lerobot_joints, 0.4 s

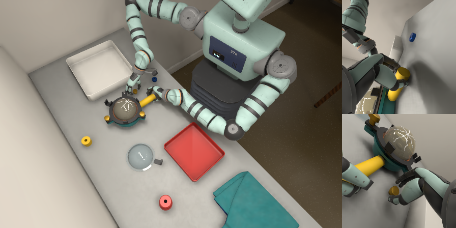R joints 52 90 -65 133 54 -70 104, 440 -308 31, 0 0 -100, 99 -12 0, 36, tips 13 15 105, 18 64 106, 3 63 105. L joints 72 16 -77 95 43 -33 12, 405 -215 21, 36 -38 -85, 17 92 -35, 25, tips 11 -19 104, 17 -57 105, 4 -57 105. Torso joints 196. Base. Camera 810 274 979, -36 -32 -88, -67 74 1
{"right_j1.pos": 52.4, "right_j2.pos": 89.8, "right_j3.pos": -64.5, "right_j4.pos": 133.5, "right_j5.pos": 54.1, "right_j6.pos": -70.4, "right_j7.pos": 104.0, "right_grip.pos": 44, "right_thumb_x.pos": 12.8, "right_thumb_y.pos": 14.9, "right_thumb_z.pos": 104.6, "right_index_x.pos": 18.1, "right_index_y.pos": 63.8, "right_index_z.pos": 105.7, "right_middle_x.pos": 3.4, "right_middle_y.pos": 62.9, "right_middle_z.pos": 105.1, "left_j1.pos": 71.7, "left_j2.pos": 15.9, "left_j3.pos": -76.7, "left_j4.pos": 94.6, "left_j5.pos": 43.0, "left_j6.pos": -33.4, "left_j7.pos": 12.3, "left_grip.pos": 32, "left_thumb_x.pos": 11.5, "left_thumb_y.pos": -19.0, "left_thumb_z.pos": 104.2, "left_index_x.pos": 16.9, "left_index_y.pos": -56.6, "left_index_z.pos": 105.2, "left_middle_x.pos": 3.8, "left_middle_y.pos": -57.4, "left_middle_z.pos": 105.3, "t1.pos": 196.1, "forward.pos": 0.0, "left.pos": 0.0, "turn_left.pos": 0.0}

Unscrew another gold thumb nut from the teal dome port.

{"right_j1.pos": 65.0, "right_j2.pos": 90.4, "right_j3.pos": -59.5, "right_j4.pos": 134.8, "right_j5.pos": 77.3, "right_j6.pos": -89.4, "right_j7.pos": 114.4, "right_grip.pos": 46, "right_thumb_x.pos": 13.0, "right_thumb_y.pos": 14.6, "right_thumb_z.pos": 104.6, "right_index_x.pos": 18.0, "right_index_y.pos": 63.9, "right_index_z.pos": 105.7, "right_middle_x.pos": 3.4, "right_middle_y.pos": 64.5, "right_middle_z.pos": 104.7, "left_j1.pos": 71.9, "left_j2.pos": 16.0, "left_j3.pos": -76.9, "left_j4.pos": 94.5, "left_j5.pos": 43.2, "left_j6.pos": -33.1, "left_j7.pos": 12.0, "left_grip.pos": 13, "left_thumb_x.pos": 20.5, "left_thumb_y.pos": -71.0, "left_thumb_z.pos": 67.2, "left_index_x.pos": 17.1, "left_index_y.pos": -18.6, "left_index_z.pos": 82.3, "left_middle_x.pos": 3.8, "left_middle_y.pos": -35.4, "left_middle_z.pos": 94.3, "t1.pos": 196.2, "forward.pos": 0.2, "left.pos": 0.1, "turn_left.pos": 0.0}
